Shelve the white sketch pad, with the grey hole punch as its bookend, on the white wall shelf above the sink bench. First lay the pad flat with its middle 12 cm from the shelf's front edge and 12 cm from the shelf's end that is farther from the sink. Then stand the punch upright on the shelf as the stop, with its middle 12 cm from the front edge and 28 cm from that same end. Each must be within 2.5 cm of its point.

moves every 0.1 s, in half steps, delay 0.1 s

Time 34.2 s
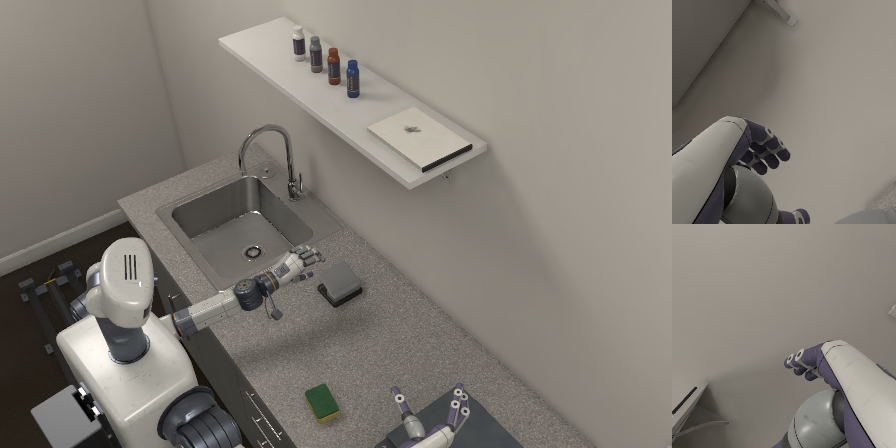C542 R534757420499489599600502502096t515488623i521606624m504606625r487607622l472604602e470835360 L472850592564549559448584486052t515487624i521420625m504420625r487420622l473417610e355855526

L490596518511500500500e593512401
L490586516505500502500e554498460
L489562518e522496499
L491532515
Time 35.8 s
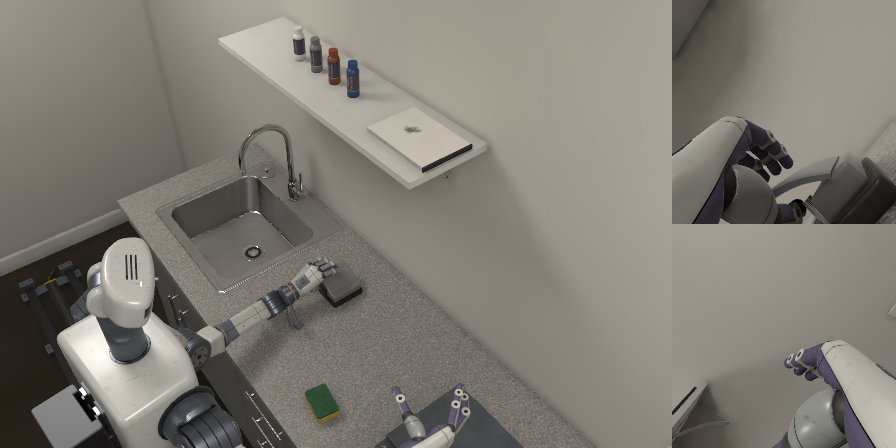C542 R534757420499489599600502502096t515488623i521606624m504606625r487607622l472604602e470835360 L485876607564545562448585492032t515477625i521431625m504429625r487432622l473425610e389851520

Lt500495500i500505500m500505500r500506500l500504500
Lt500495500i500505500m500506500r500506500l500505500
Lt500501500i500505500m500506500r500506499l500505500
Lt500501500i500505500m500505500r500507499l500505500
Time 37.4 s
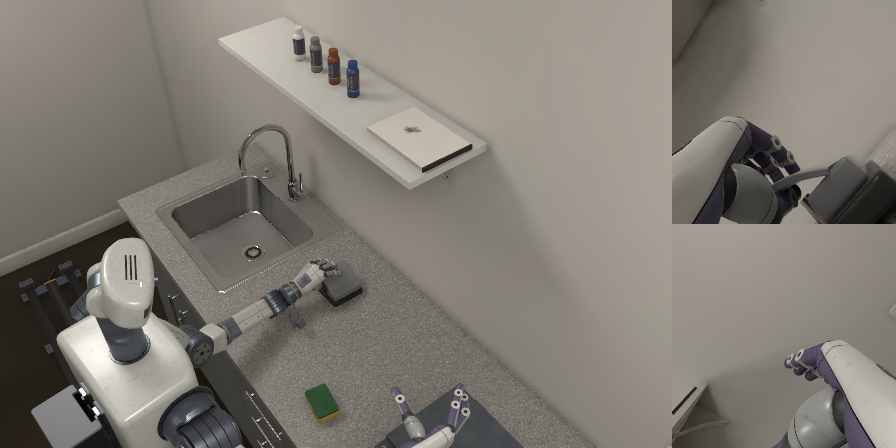C542 R534757420499489599600502502096t515488623i521606624m504606625r487607622l472604602e470835360 L486875608564543563449586494006t517463622i527443625m504441625r488444621l472444610e390850521

hold
L497494499
L497478497
L496456495497496503500
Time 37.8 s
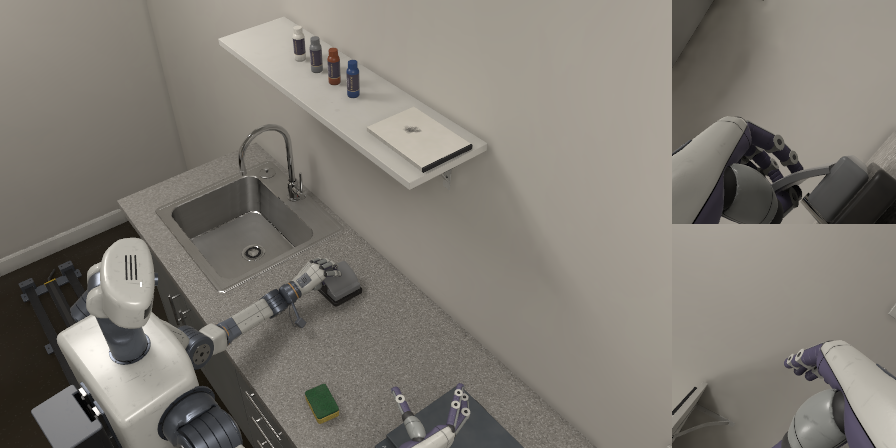C542 R535757420499489599600502502096t515488623i521606624m504606625r487607622l472604602e470835360 L486873608564544563449585493005t517464623i529445624m503444624r488446620l472444610e389851520

L496436491499492503500i491519491m501508496
L495418485500488500500
L492408477501486497500t504471486i494515492
L489400472503482497500
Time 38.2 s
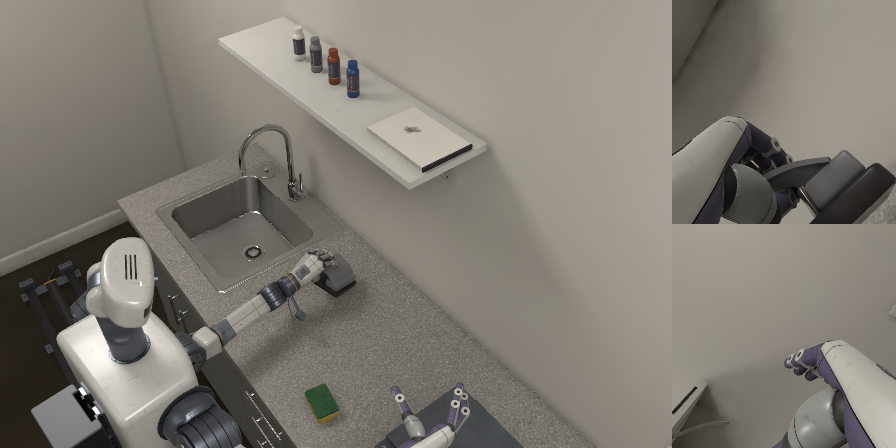C542 R534757420499489599600502502096t515488623i521606624m504606625r487607622l472604602e470835360 L484861606559545567449585489004t515465623i522447624m504445624r488445620l472444610e385853516

L487394466504482494500i499515493r500505498
L485390463504482494500
L483390462504484494500e494506481
L481392463504484494500e486504502
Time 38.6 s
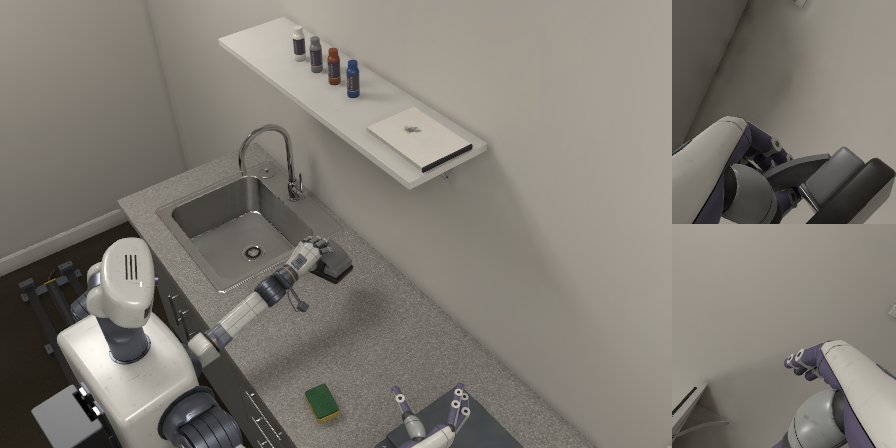C542 R534757420499489599600502502096t515488623i521606624m504606625r487607622l472604602e470835360 L481839599551542575453587484004t516465623i524447624m504446623r488446620l472444610e382856510

L482394464505486496500i495515492m500505497e485500516
L482394464505488496500e482496537
L481392463505490496500e479490560
L481394463503494497500e478480582
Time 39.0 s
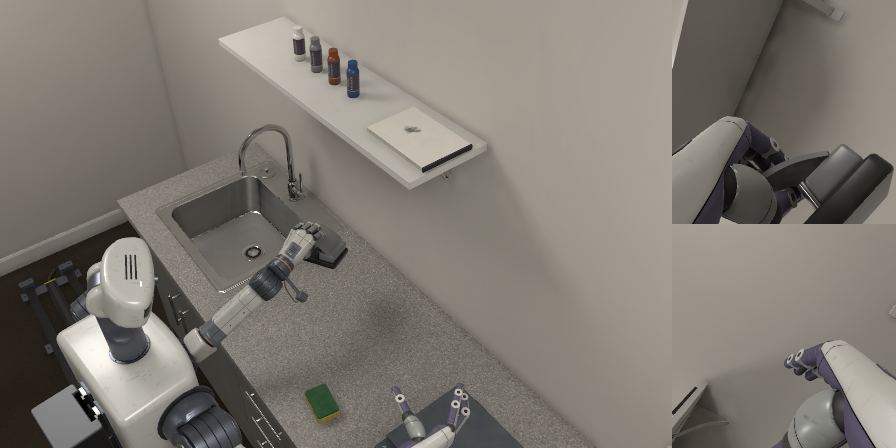C542 R534757420499489599600502502096t515488623i521606624m504606625r487607622l472604602e470835360 L477814591544537582458589482004t515465623i520446624m504446623r487447620l472444610e378855517

L482392464503496497500e481468594
L481392467503498497500e495462586
L481394469503500497500e514466560
L483392468503504497500e527468545
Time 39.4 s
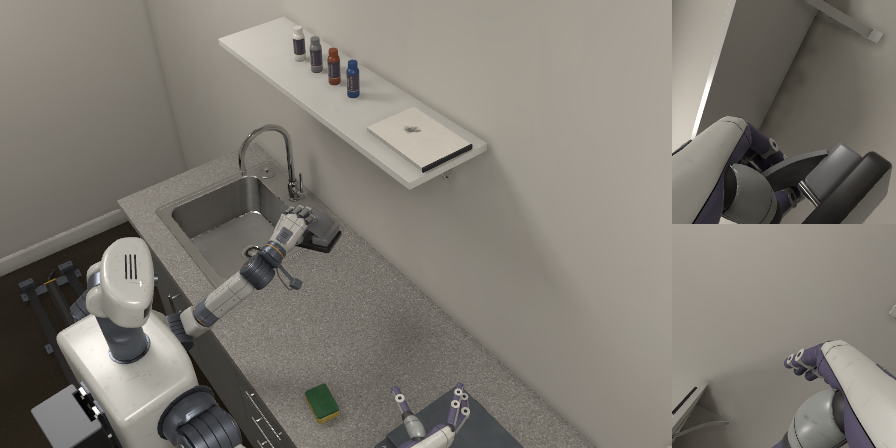C542 R534757420499489599600502502096t515488623i521606624m504606625r487607622l472604602e470835360 L473791584544535583460590483004t515465623i520446624m504446623r488447620l472444610e377848533

L483390468503506497500e532464542
L485392472503510497500e532458547
L484390474504512494500e533450549
L484390479504514494500
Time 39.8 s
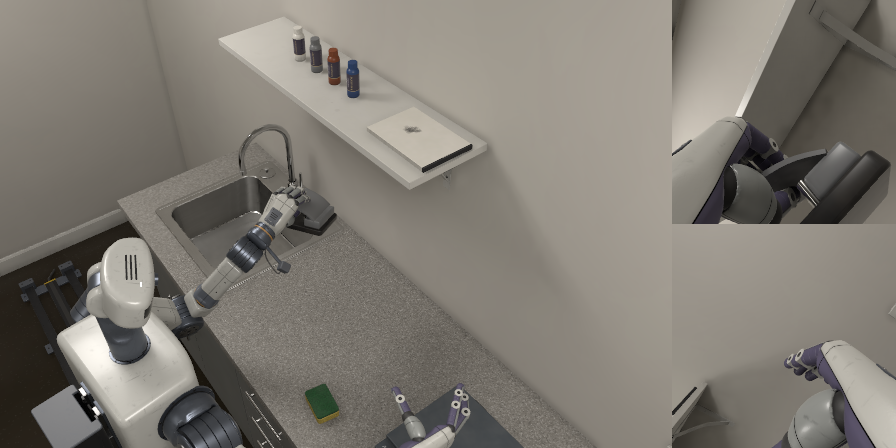C542 R534757420499489599600502502096t515488623i521606624m504606625r487607622l472604602e470835360 L470771578549532581461591487004t515465623i520446624m504446623r487447620l472444610e382842540

L485388481504518494500i500515493m501504499r501505498
L486390484505522496500
L488388488506524493500
L490386492505526491500i497516492
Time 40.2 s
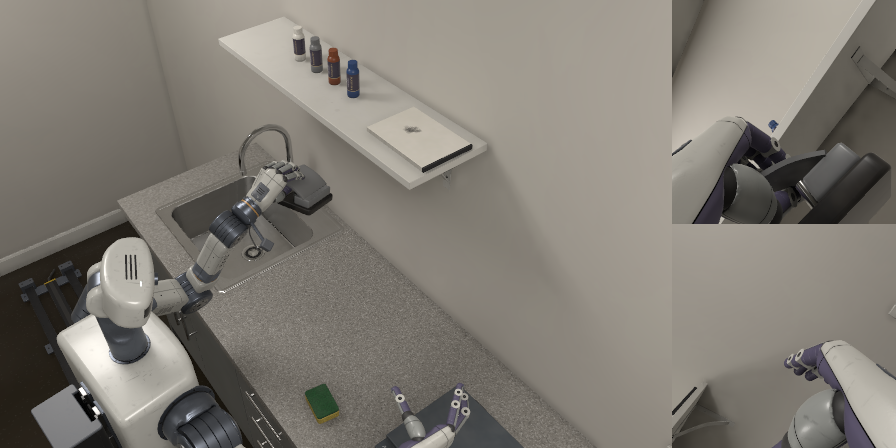C542 R534757420499489599600502502096t515488623i521606624m504606625r487607622l472604602e470835360 L468748574561528574463593496004t516465623i523447624m504445624r488446620l472444610e388829552

L494390496505528491500
L497388503507532490500
L501390508508534490500i503514494
L504392514508532490500
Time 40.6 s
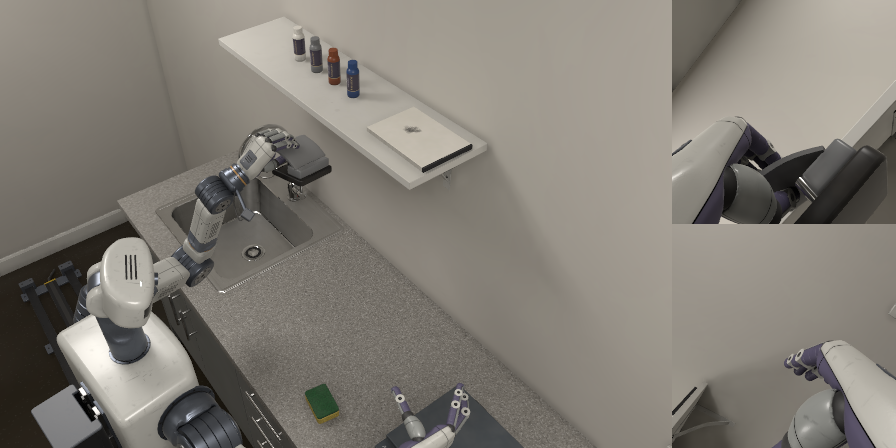C542 R534757420499489599600502502096t515488623i521606624m504606625r487607622l472604602e470835360 L468724574577521560469595507004t515464623i517446624m504446624r488447620l472444610e390813562

L508396518507530492500i502515493
L514404520506524493500t504472487i499516492
L517414519504516494500
L519428513503510497500
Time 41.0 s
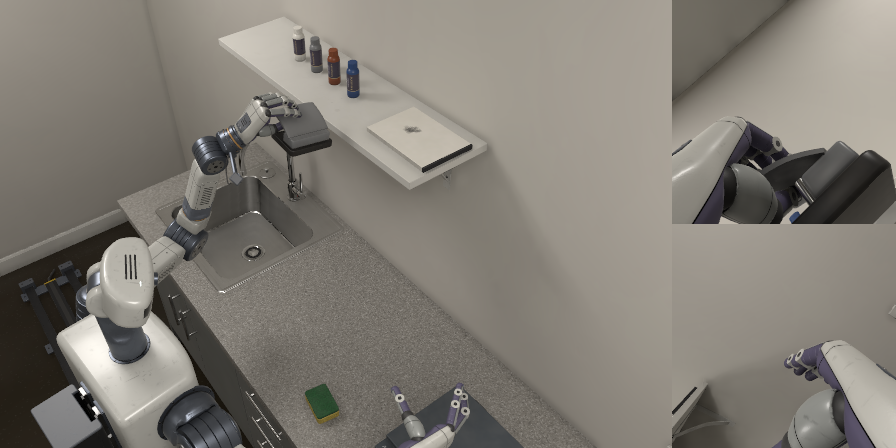C542 R534757420499489599600502502096t515488623i521606624m504606625r487607622l472604602e470835360 L470702577588514545476596517004t518465623i526448624m504445624r488446620l472444610e389795569

L517444508503506497500t501471486i492515492r501506497
L508466503501502497500
hold
hold
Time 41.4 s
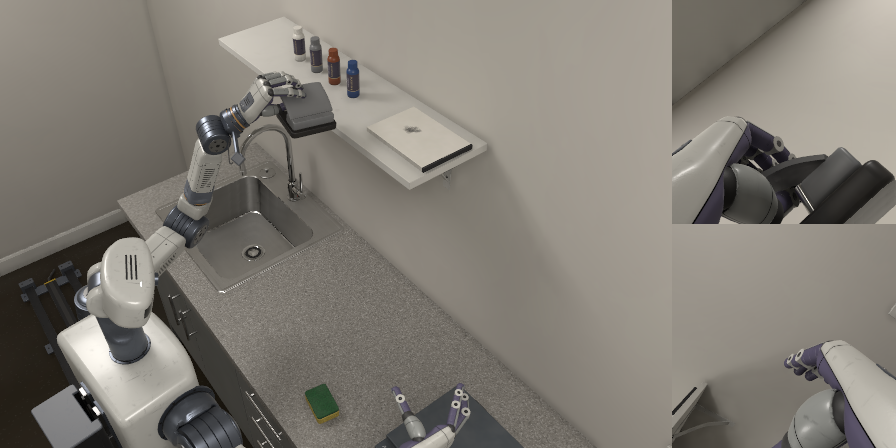C542 R535757420499489599600502502096t515488623i521606624m504606625r487607622l472604602e470835360 L473692578590512542478596519004t518465623i526448624m504445624r488446620l472444610e391784570

hold
L500498500
hold
L512500508
